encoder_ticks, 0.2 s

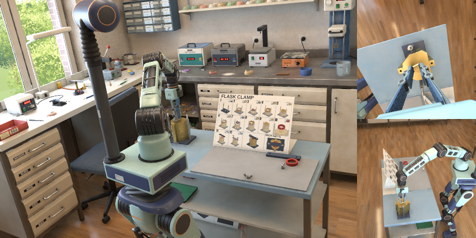R joints -37 57 -9 59 8 65 110, 578 349 152, 0 -1 -100, 99 15 0, 22. Torso joints 413. Base. Camera -885 -972 893, 69 62 -36, 62 -77 -13
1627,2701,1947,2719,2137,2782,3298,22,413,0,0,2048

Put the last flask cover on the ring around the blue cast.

1627,2704,1947,2717,2137,2780,3298,12,413,0,0,2048
